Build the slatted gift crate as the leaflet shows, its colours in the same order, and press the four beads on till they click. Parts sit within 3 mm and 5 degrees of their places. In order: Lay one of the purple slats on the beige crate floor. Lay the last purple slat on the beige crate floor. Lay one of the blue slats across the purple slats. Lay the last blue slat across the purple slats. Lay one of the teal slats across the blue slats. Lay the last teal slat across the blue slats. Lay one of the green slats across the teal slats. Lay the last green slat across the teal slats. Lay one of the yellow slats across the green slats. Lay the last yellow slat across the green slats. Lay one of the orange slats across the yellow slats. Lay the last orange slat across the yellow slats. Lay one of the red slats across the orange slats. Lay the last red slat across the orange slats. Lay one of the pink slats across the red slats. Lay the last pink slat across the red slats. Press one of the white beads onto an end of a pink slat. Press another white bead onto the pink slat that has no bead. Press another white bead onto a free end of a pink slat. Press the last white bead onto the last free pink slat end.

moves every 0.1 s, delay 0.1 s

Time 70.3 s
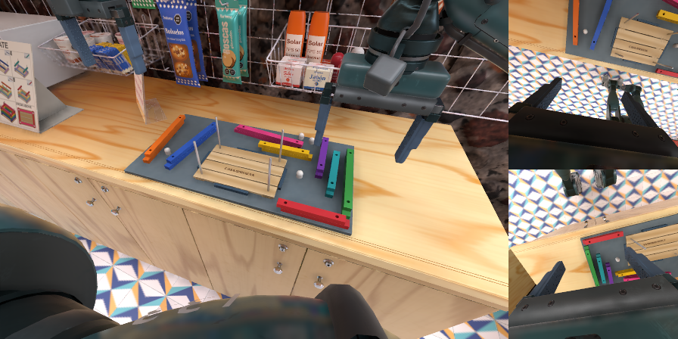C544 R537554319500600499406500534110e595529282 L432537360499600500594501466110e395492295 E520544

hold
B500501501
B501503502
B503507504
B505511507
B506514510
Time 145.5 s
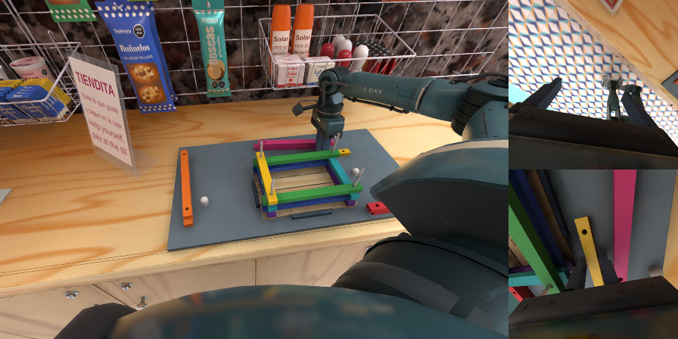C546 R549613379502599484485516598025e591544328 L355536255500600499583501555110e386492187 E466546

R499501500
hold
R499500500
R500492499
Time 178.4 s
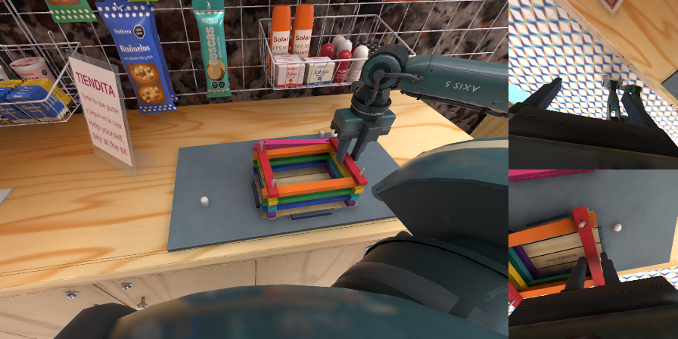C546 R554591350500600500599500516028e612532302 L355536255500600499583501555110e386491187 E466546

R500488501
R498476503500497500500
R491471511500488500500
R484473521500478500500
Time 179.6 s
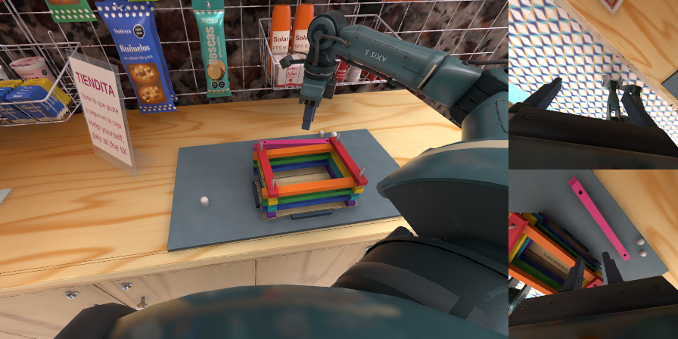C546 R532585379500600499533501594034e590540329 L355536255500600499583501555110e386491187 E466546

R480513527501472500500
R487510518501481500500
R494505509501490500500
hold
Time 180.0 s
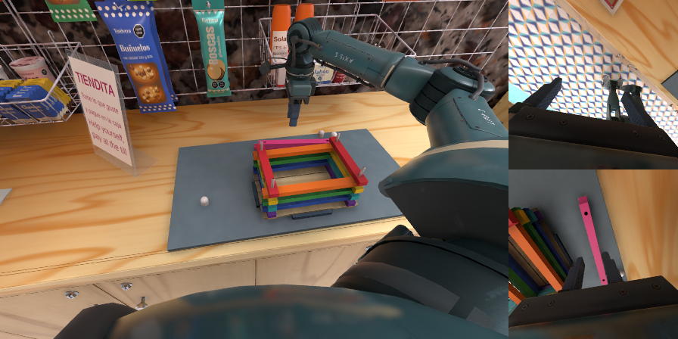C546 R524590389500600499497501600034e578543337 L355536255500600499583501555110e386491187 E466546

R500500501
hold
R500502500
R501514500
R501528500
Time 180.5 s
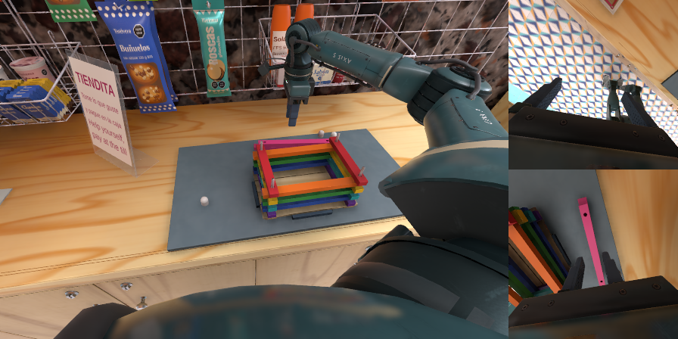C546 R524590390500600500496500600034e577543337 L355536255500600499583501555110e386491188 E466546

R501541501
R500546501
R500534500
R500517500500500500466
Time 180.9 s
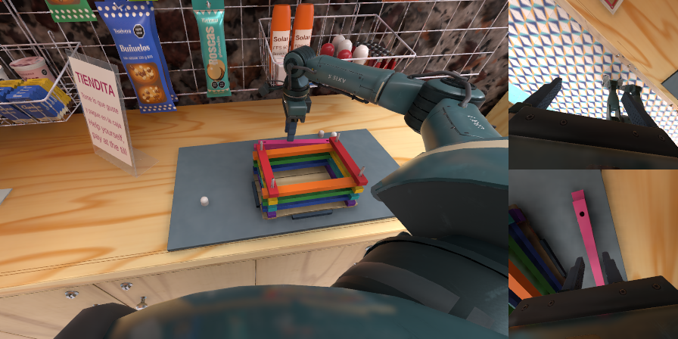C546 R524606390500600499496501600034e577548336 L355536255500600499583501555110e386491188 E466546

R500506500
hold
hold
R500498499
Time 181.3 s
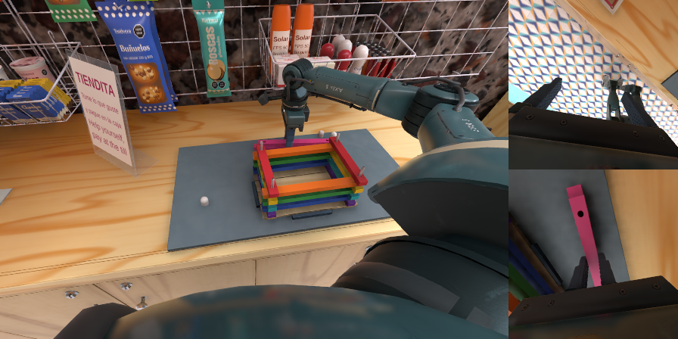C546 R524610390500600499496501600019e577549336 L355536255500600499583501555110e386491188 E466546

R499490497
R499480494
R498465484501498500500
R497453474500497500500
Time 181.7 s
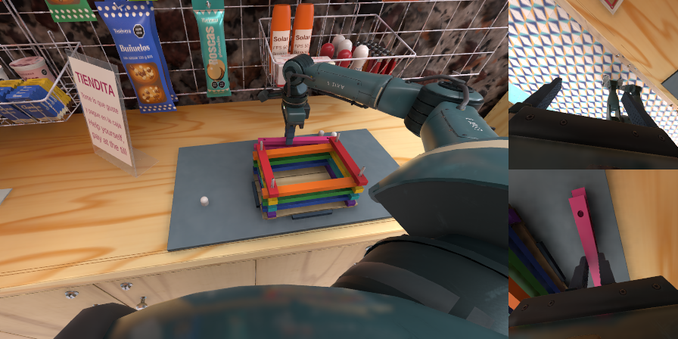C546 R524606388500600500496500600019e578548336 L355536255500600499583501555110e386491187 E466546

R495446468500496500500
R495447464499495500500
R495457461499495500500
R495472461499495499500
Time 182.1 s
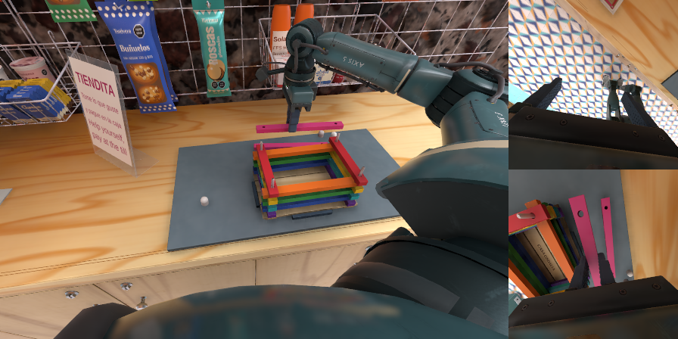C546 R522585376500600501490499599019e584542333 L355536255500600499583501555110e386491188 E466546

R495489468499496499500
R497501478499497500500
R499504488
hold
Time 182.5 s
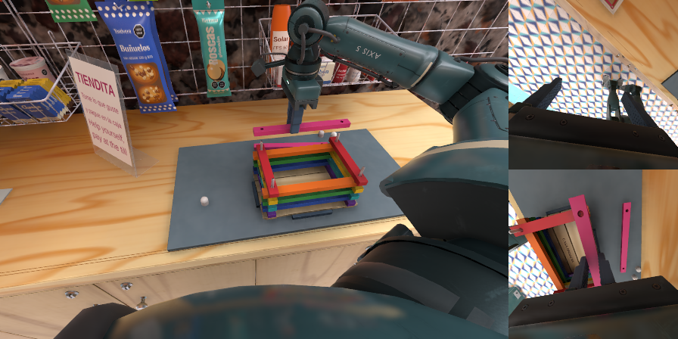C546 R520578362500600500484500599019e587540331 L355536255500600499583501555110e386491188 E466546

hold
R499500500
R499501500
R500503499
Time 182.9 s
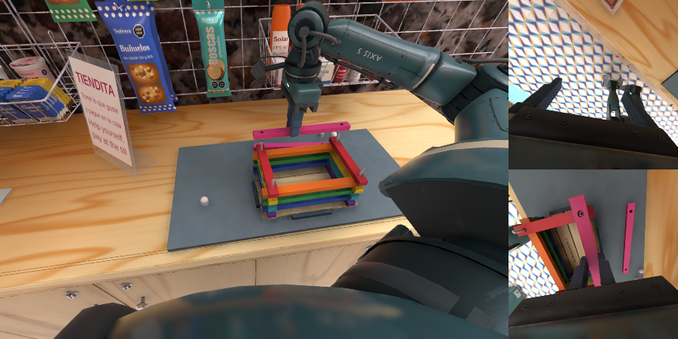C546 R520578361500600499484501599019e587540331 L355536255500600499583501555110e386491188 E466546

R500505498
R500507499
R500508500
R500507500
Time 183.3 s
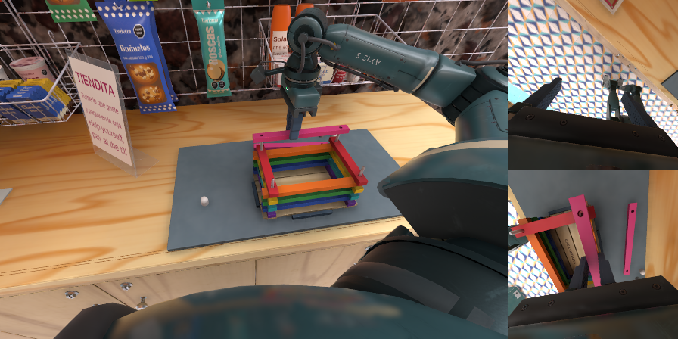C546 R520581361500600499484501599019e588541331 L355536255500600499583501555110e386491188 E466546

R500508500
R500511500
R500513500
R500512500
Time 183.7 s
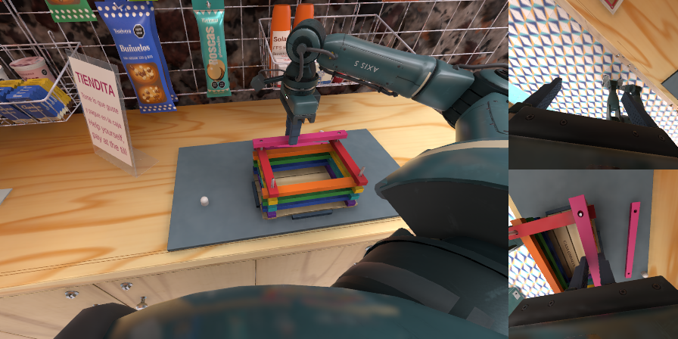C546 R520585360500600499484501599019e588542330 L355536255500600499583501555110e386491188 E466546

R500509500
R500505500
hold
hold
R500501500500500500515
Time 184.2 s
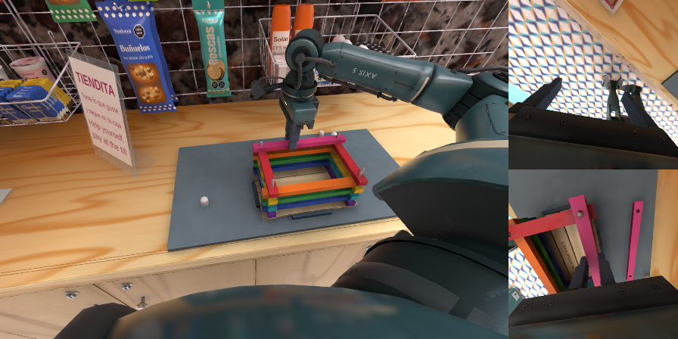C546 R520588361500600499484501599019e589542330 L355536255500600499583501555110e386491188 E466546

R500501500500500500509
hold
hold
R500491500501500500506
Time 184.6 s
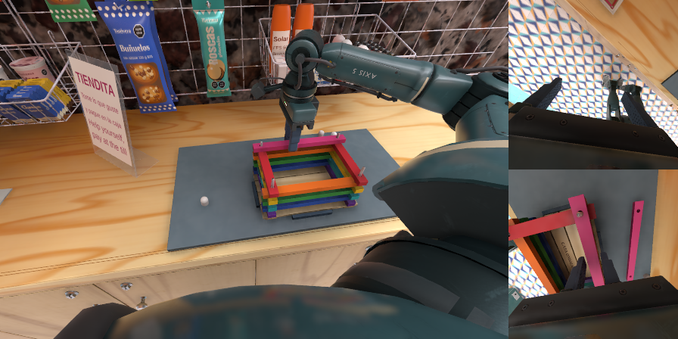C546 R520588360500600499484501599028e589542330 L355536255500600499583501555110e386491188 E466546

R500477501
R501473511500501500500e496493504
R504483529499504500500e491494507
R506503545499506500500
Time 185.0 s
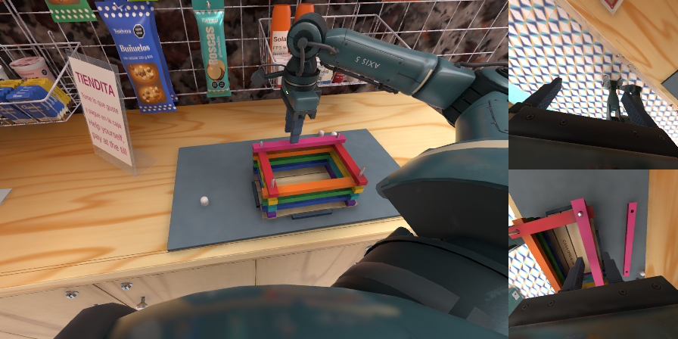C546 R520581362500600500484500599034e588541331 L355536255500600499583501555110e386491188 E466546

R507524553500507500500
R508533551501506500500
R507530540501505500500
R504520526
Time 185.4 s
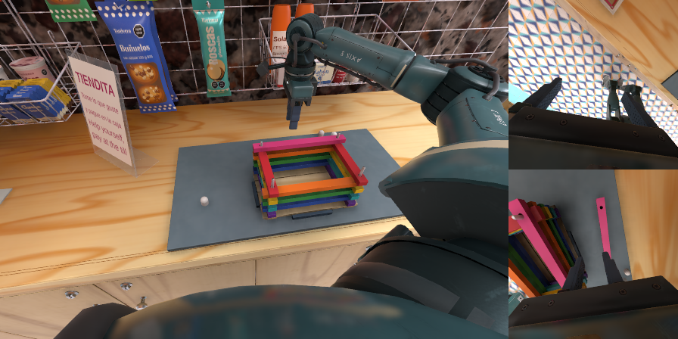C546 R523588383500600499494501600034e581542335 L355536255500600499583501555110e386491187 E466546

R501510511
R500503503
hold
R501500500500501500500
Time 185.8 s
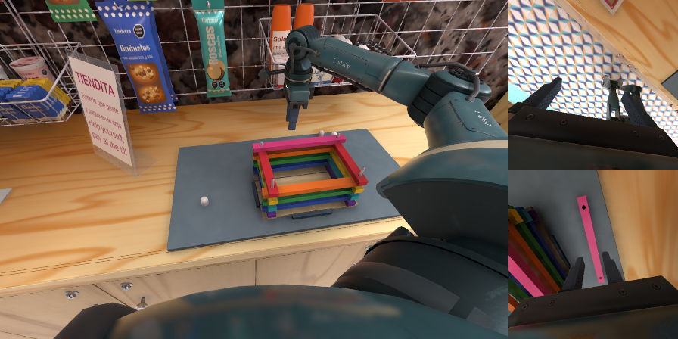C546 R524593390500600500496500600034e578544337 L355536255500600499583501555110e386491188 E466546

hold
hold
R497514500
R493529500
